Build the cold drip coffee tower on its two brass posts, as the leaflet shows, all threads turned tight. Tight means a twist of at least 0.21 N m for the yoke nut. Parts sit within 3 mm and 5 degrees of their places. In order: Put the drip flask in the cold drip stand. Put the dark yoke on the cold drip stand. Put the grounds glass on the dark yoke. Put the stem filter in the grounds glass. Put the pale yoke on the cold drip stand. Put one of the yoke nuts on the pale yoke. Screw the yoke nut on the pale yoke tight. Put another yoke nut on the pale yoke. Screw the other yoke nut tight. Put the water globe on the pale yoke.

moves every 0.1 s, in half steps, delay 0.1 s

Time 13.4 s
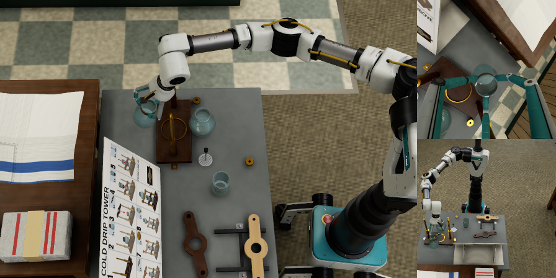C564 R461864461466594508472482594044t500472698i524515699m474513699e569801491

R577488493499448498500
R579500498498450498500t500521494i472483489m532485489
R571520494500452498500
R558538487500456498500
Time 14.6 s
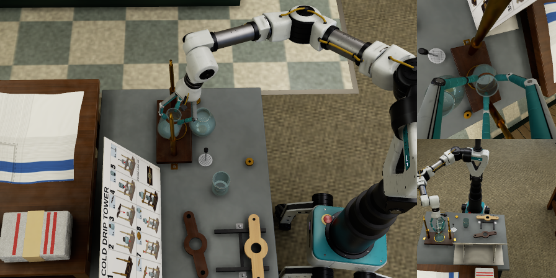C564 R479871457468594492431482570044t500472698i525514699m474514699e582807504

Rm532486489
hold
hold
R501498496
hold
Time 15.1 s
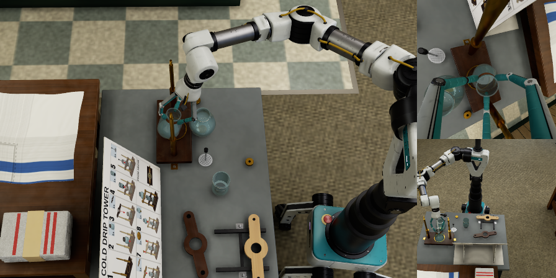C564 R479871458468594492431482570044t500472698i525514699m475515699e582807504

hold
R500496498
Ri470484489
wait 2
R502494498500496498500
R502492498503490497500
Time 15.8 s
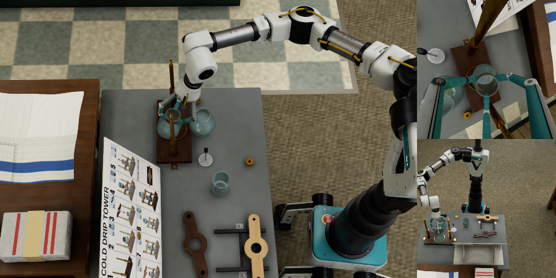C564 R479872457468594492431483570044t500472698i525514699m475515699e581807504

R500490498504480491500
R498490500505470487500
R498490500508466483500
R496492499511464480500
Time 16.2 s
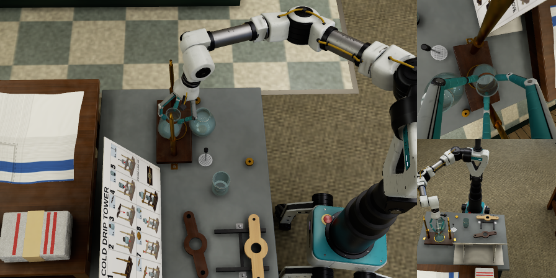C564 R479871457474596491423485562044t500472698i525514699m475515699e578805501

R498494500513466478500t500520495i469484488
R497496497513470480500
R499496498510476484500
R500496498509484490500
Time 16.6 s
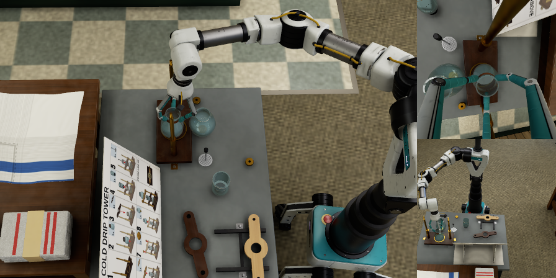C564 R479871458486599493412491546044t500473698i525514699m475515699e572803494

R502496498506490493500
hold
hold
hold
